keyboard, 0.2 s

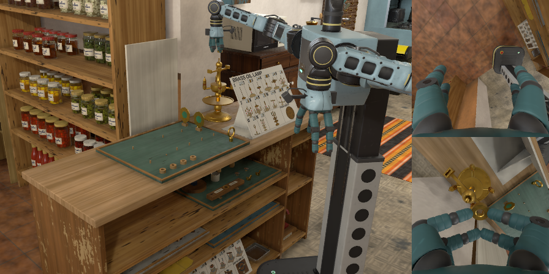R 55 410 2128, 1 100 -2, 14 -2 -99, 19, tips 19 -18 109, 19 17 108, -19 7 108, -19 -6 108. L 283 416 1046, 0 100 0, -15 0 99, 112, tips 19 66 131, 19 -66 131, -19 -66 131, -19 66 131. Base. Camera 751, 1 37 93, 100 -1 0

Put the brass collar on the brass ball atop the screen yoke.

R> w1 x15
